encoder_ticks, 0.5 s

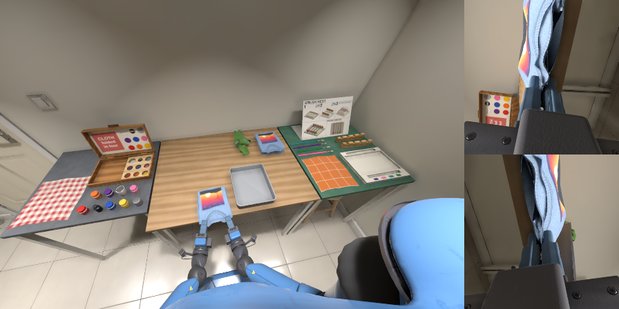R joints -49 -21 83 -107 -41 31, 407 -48 12, 97 17 -18, 17 3 98, 7. L joints -43 -23 85 -114 -35 36, 408 75 13, 97 -17 -18, -18 3 -98, 9. Torso joints 720. Base. Camera 108 -14 845, 66 -12 -74, -18 -98 0
1486,1813,2993,827,1582,2399,7,1564,1781,3017,747,1646,2453,9,720,0,0,2048

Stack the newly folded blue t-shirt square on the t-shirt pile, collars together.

1495,1780,3109,966,1618,2233,5,1571,1747,3132,914,1689,2271,0,720,0,0,2048
